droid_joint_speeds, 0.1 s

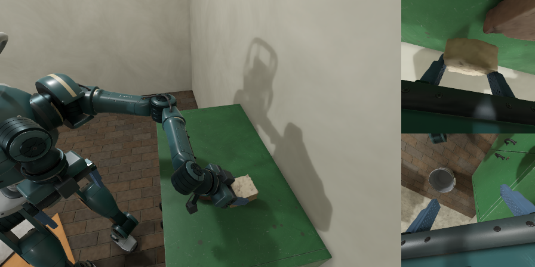R joints 115 11 -89 100 -65 91 -91, 351 30 181, 0 0 -100, 0 100 0, 110. L joints 83 35 -83 77 -143 96 -88, 640 327 86, 42 59 -69, -81 59 1, 70. Torso joints 373. Camera 726 -5 624, -40 61 -68, 83 55 0

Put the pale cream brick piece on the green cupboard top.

[0.16, -0.01, 0.15, -0.16, 0.18, 0.19, -0.07, 0.00, 0.53, 0.67, -0.50, 0.94, 0.55, 0.32, 0.50, 0.45, -0.109]
